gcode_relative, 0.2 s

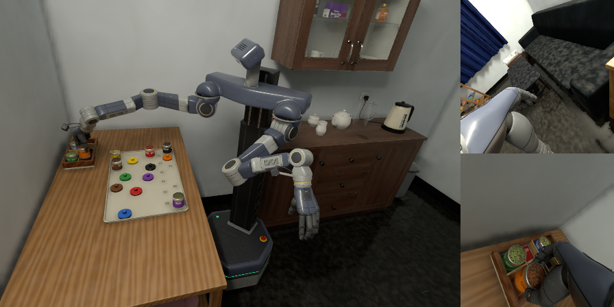R 492 -682 101, 0 0 -100, -16 -99 0, 43, tips 15 15 124, 24 73 125, 6 73 125, -10 43 56, -22 42 51. L 421 415 146, 0 -1 -100, -77 -64 0, 96, tips 15 12 123, 21 -106 124, 4 -106 125, -13 -107 122, -28 -104 102. Base. Camera 1164 498 817, -77 -39 -50, -50 86 9

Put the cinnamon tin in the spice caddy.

T1 G91 G1 X-0.3 Y-0.6 Z-11.2 A0.0 B0.0 C0.0 S28.4
